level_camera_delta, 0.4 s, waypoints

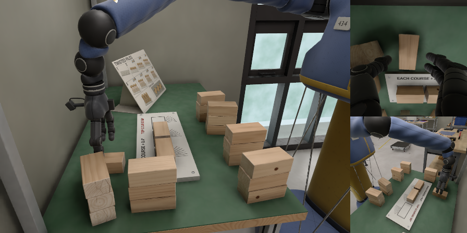R -231 388 607, 0 100 0, -9 0 100, 85, tips 0 -54 177, 15 53 178, -15 54 178. Base. Camera 486, 0 43 90, 100 0 0

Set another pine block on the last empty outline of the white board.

R498506499500499500501t500500500i500500500m500500500 B500500500
